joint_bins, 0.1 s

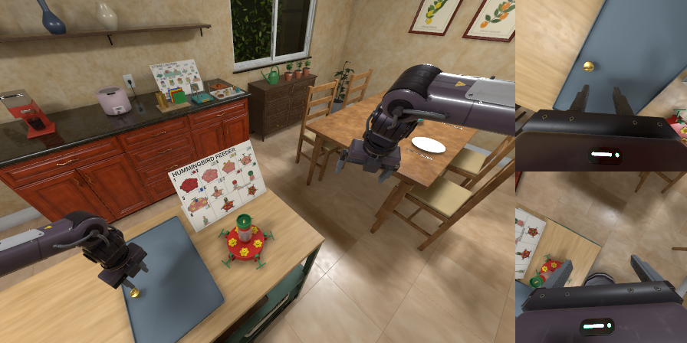R joints 134 52 -131 100 -74 8 155, 549 -340 414, 27 -12 -96, -39 -92 0, 110. L joints 75 68 -105 97 -61 -9 -1, 414 369 123, 0 -1 -100, 88 -48 1, 44. Torso joints 906. Base. Camera 140 -5 804, 75 -5 -66, -7 -100 0

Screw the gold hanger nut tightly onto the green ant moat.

128 128 128 128 128 128 128 255 123 131 128 124 134 129 137 102 128 128 128 128
